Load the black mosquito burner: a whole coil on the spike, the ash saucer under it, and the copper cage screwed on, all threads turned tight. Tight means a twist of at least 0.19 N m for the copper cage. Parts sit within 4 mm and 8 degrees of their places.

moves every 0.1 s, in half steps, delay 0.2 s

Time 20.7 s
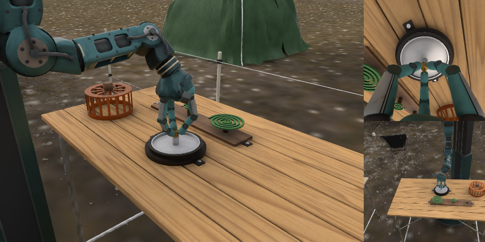C524 R496585429500600500403500522018t500483652i515508652m485509652e428526391

R525470516t500481500i517510500m483510500
R552482531500502502500t500481500i517510500m483510500
R579494549t500482500i517510500m483510500
R600502564t500482500i517510500m483510500
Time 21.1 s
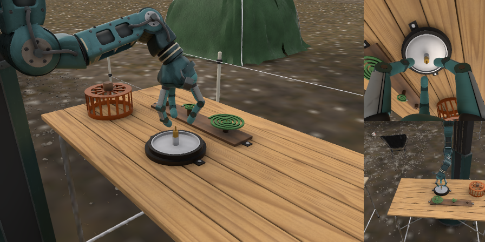C524 R499578431500600500403500522055t500464652i530517652m469518652e431527393

R610508571t500482500i517510500m483510500
R600520564500502498500t500482500i516509500m483510500
R581530553t500482501i516509500m484509500
R556532536t500489501i512507500m488507500
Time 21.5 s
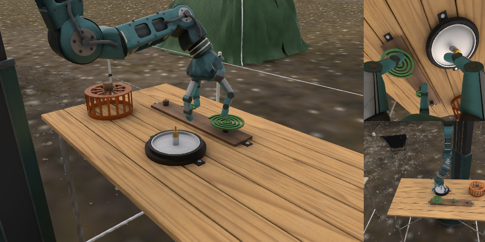C524 R519578443499600500403499523101t500441652i551529653m449529653e450523408

R533528520t500491500
R513520509
R504510502t500498500
R500504500
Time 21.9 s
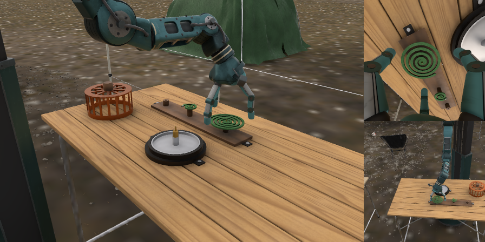C524 R532585452499600500403499524138t500423653i567539653m432539653e463517417

Rt500501500
hold
hold
R500510502t500501500i499500500m501499500
R500518502t500507500i494497500m506497500
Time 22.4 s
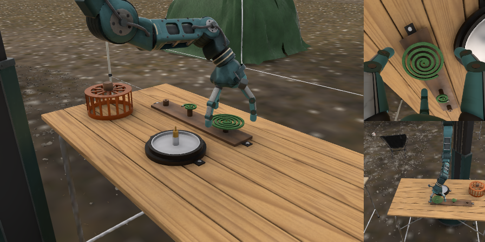C524 R533586452500600500403500524140t500422653i568539653m432539653e464517418

R500518502t500511500i490494500m510494500
R500514500t500510500i491495500m510494500
R500510500t500507500i491495500m509495500
Rt500505500i491495500m510494500
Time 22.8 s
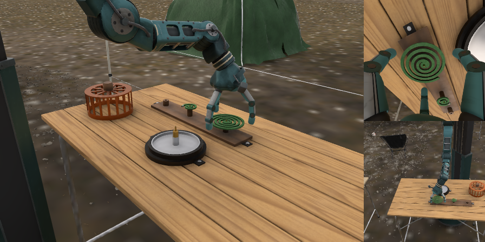C524 R533589453500600500403500524124t500430653i561535653m439535653e465516418

Rt500504500i491495500m510494500
Rt500506500i497498500m504498500
Rt500507500i497498500m504498500
Rt500498500
